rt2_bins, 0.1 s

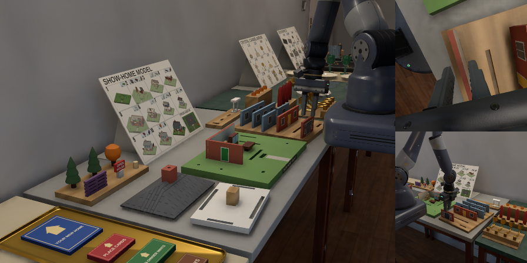R 278 -151 97, 2 17 -99, 99 -10 0, 23. Base. Camera -65 1354 509, 44 -84 -30, -89 -46 -1

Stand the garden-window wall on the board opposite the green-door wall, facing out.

0 127 128 121 128 128 128 201 128 128 128
